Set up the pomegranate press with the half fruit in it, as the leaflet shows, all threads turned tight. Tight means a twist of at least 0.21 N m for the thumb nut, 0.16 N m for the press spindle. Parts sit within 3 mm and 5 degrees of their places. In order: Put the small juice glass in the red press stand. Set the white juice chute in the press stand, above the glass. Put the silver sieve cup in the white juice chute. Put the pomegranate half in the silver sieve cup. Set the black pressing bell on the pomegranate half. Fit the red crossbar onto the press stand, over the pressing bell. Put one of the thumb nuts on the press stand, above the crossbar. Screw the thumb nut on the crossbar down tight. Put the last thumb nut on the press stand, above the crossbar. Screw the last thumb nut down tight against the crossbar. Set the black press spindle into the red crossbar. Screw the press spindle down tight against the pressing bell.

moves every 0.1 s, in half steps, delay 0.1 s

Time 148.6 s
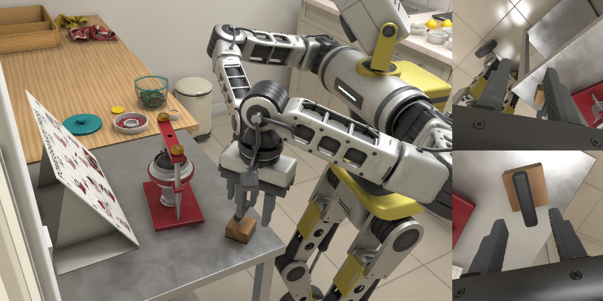C534 R518672454500600500592500460046e504601523 L519630394500600500410500544036e586595376

hold
R503510505500500500496
R505524511e497504504
R504538512e497508504
R502546508
R502542504
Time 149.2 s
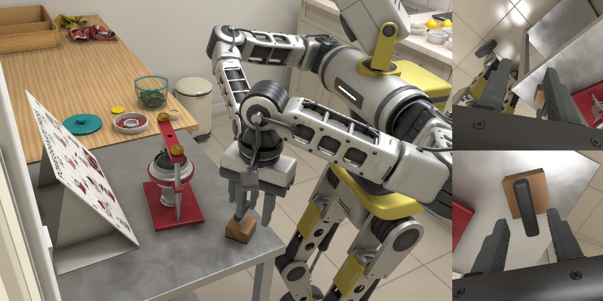C534 R518678456500600500592500460042e503603523 L519630394500600500410500544036e586595376

R502528499
R500514500
hold
hold
hold
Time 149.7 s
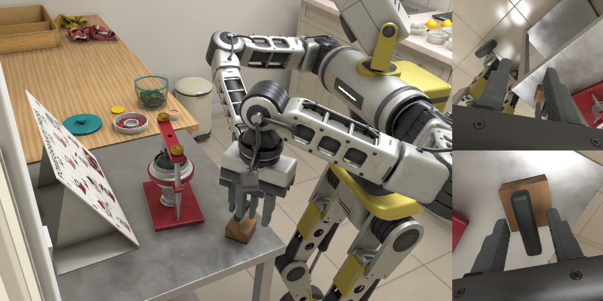C534 R519683456500600500592500460042e503605523 L519630394500600500410500544036e586595376

R500500500500500500472
hold
hold
hold
R500488500
R500466500500500500495
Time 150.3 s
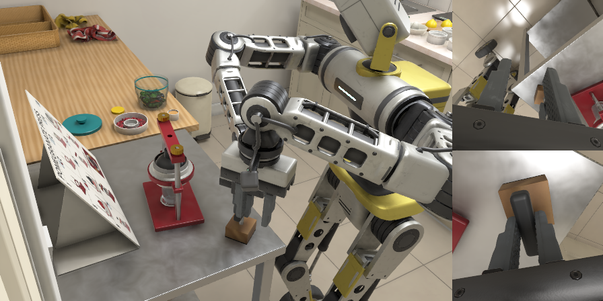C534 R519683456500600500592500460018e503605523 L519630394500600500410500544036e586595376

R492440502500496500500
R480418510500490500500
R464406518500484500500
R453402526502478499500
R444404532502472499500
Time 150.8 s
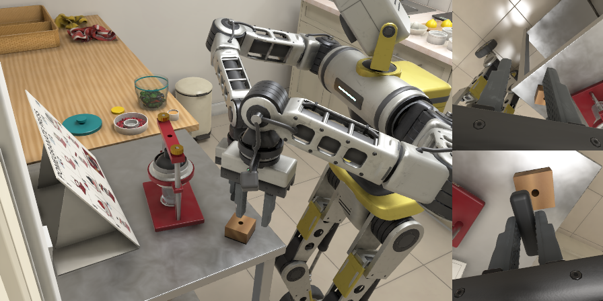C534 R513663459500600500595500468018e503595531 L519630394500600500410500544036e586595376

R442408540500466500500
R438412551500462500500
R438420560500460500500
R433426558500458500500
R427426550500460500500
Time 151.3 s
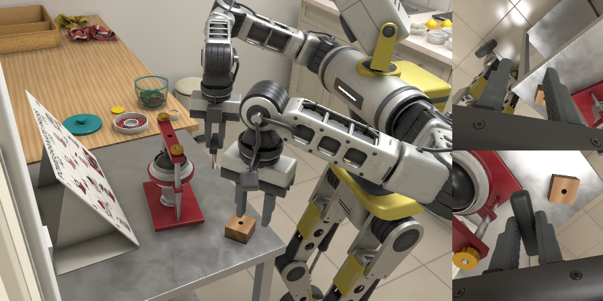C534 R497639472500600499600500502018e503589545 L519630394500600500410500544036e586595376

R422428541502464499500
R419432529501466502500
R432454520501474502500
R457490512501484502500
R479512504500492500500
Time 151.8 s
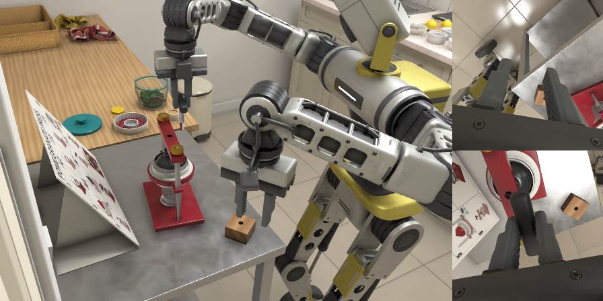C534 R477623482500600500595500531018e504587546 L519630394500600500410500544036e586595376

R491510500500496500500
hold
R502500499
hold
R497502499
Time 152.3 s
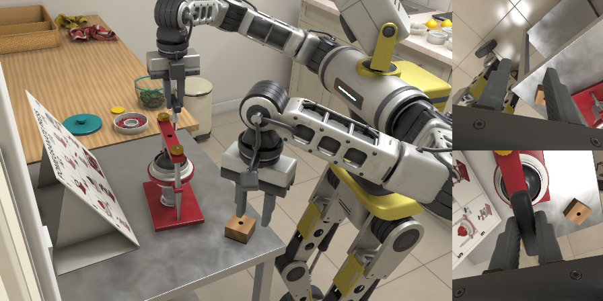C534 R475625482500600500594500534018e504588546 L519630394500600500410500544036e586595376

R491504496
R487508493500502500500
R487508493
R489506496
R495506498
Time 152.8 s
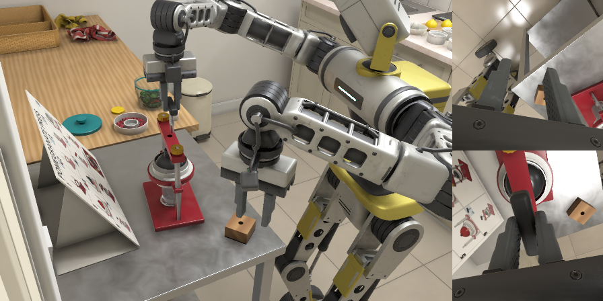C534 R473627481500600500595500533018e503589544 L519630394500600500410500544036e586595376

R497508499
R499506498
R500508500
R500512500
R498512501
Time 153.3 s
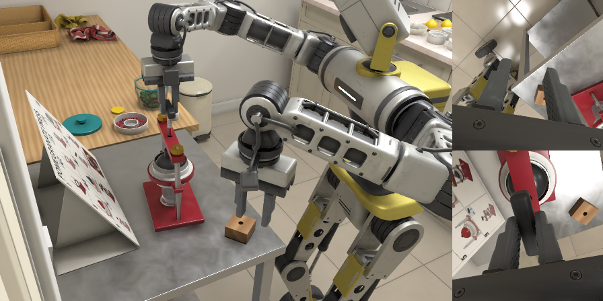C534 R472629480500600500595500533018e503590544 L519630394500600500410500544036e586595376

hold
hold
hold
R502514499
R500528500e498502505
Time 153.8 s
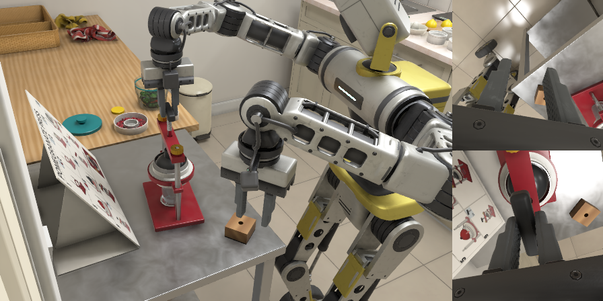C534 R472631480500600500594500533018e503591544 L519630394500600500410500544036e586595376

R500526500e498504505
R500516500
hold
hold
hold
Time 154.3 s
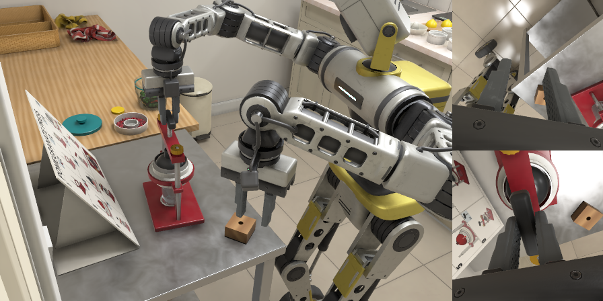C534 R472635480500600500595500533018e502592545 L519630394500600500410500544036e586595376

R499502498500534500500
R499502498500566500500
R499502498500582500500
R499502498500588500500
R499502498500588500500
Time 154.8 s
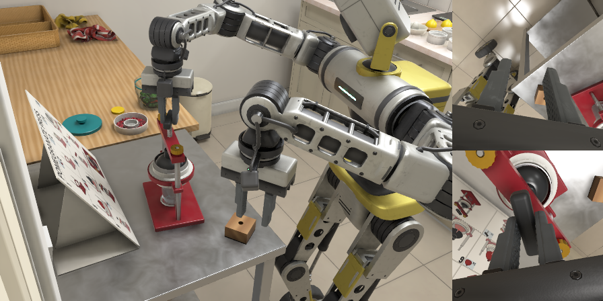C534 R472635480500600500597500476018e503591545 L519630394500600500410500544036e586595376

R499502498500588500500
R499502498500590500500
R499502498500588500500
R499502498500580500500e506486499
R499502498500568500500
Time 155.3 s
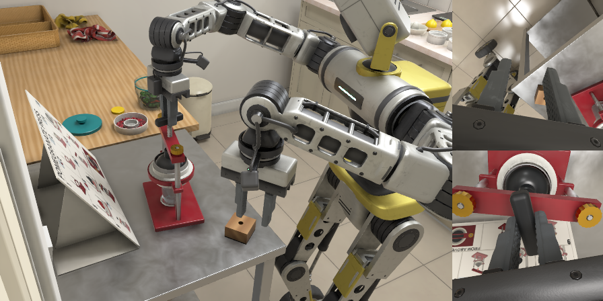C534 R472635480500600500549500413018e503588545 L519630394500600500410500544036e586595376

R499502498500542500500
hold
hold
hold
R499502498500500500540
R499502498500500500540
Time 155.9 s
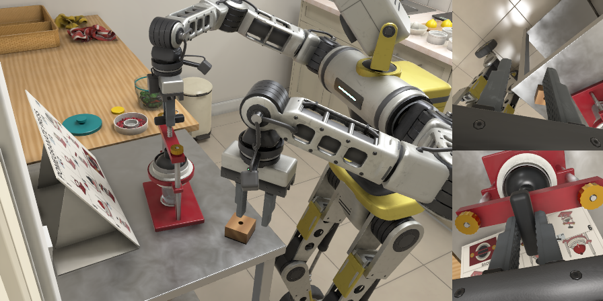C534 R472635480500600500532500405018e504587545 L519630394500600500410500544036e586595376

R500502500500498500540
R501500502500498500528
hold
hold
R507498496
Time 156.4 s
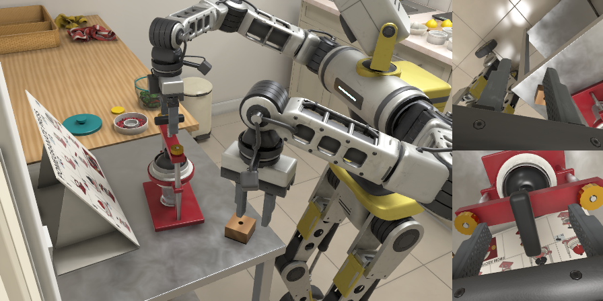C534 R472636480500600500533500405085e504587545 L519630394500600500410500544036e586595376

R522498491
R537500484
R544500480
R545500469500496500500
R544500454500488500500
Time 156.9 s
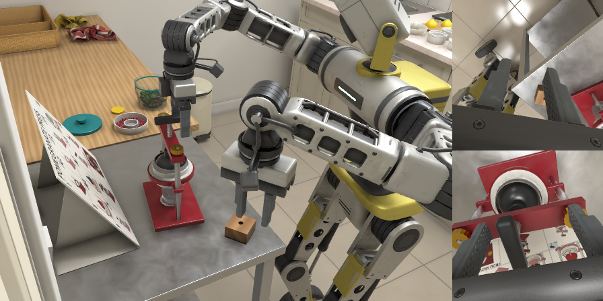C534 R481636475500600500534500406085e505586544 L519630394500600500410500544036e586595376

R530502443500480500500
R505502437500476500500
R477502449500476500500
R455502469500476500500
R445500498500476500500
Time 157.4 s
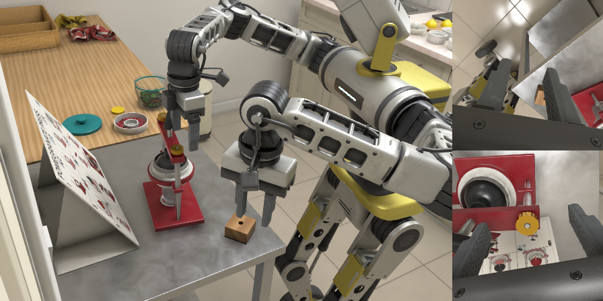C534 R480636462500600500553500415085e506588529 L519630394500600500410500544036e586595376

R445500525500478500500
R462502550500478500500
R482502567500476500500
R511500571500476500500
R538500564500476500500
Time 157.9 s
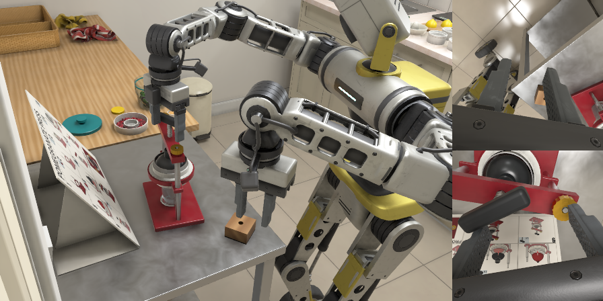C534 R473636475500600500570500429085e503589540 L519630394500600500410500544036e586595376

R560500544500478500500
R571500516500478500500
R565500488500476500500e505486506
R553502463502476499500
R531502449502476499500
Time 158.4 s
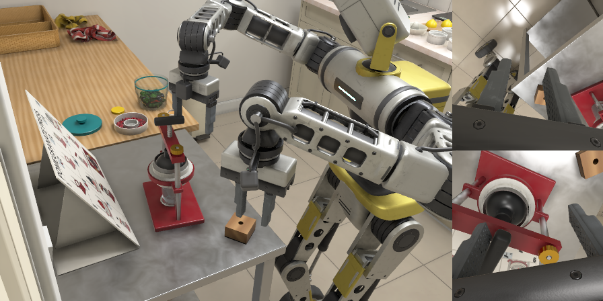C534 R489636477499600500584501446085e504587548 L519630394500600500410500544036e586595376

R501500444499478498500
R473500455499478498500
R451502473500476500500
R442502500500476500500
R441502529500476500500
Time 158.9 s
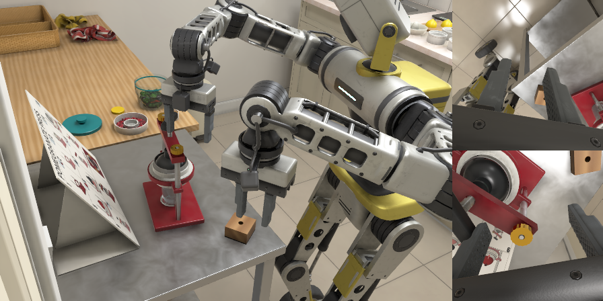C534 R482637468500600500594500466085e504590537 L519630394500600500410500544036e586595376

R455502554500476500500
R477502570498478501500
R505502573498478501500
R533500566500476500500
R554500545502476499500
